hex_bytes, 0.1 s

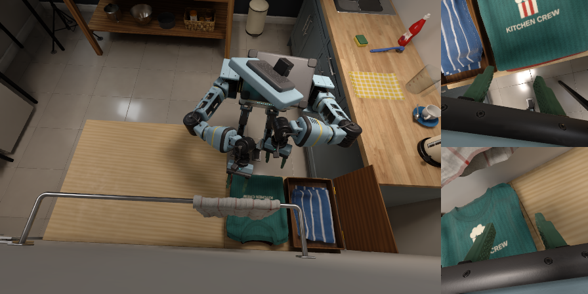R 104 931 222, -14 69 -71, -96 8 27, 64. L 292 904 336, 8 92 -38, -83 27 48, 64. Base. Camera 1131, 3 91 42, 100 -4 0

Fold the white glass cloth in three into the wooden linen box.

8138457F27C38557C56B28157E97FE87D8408606B7800800800
